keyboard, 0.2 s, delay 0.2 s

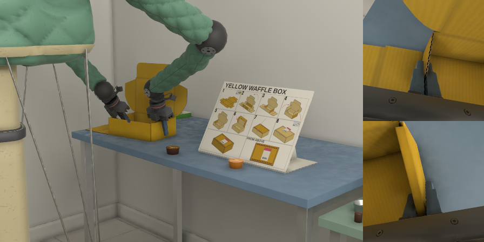R -79 481 2226, 18 95 25, 79 1 -62, 9. L -260 465 2405, 42 76 49, 76 -1 -65, 2. Base. Camera 509, 0 19 98, 100 1 0

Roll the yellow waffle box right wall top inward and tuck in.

R> f3 x4 L> x2
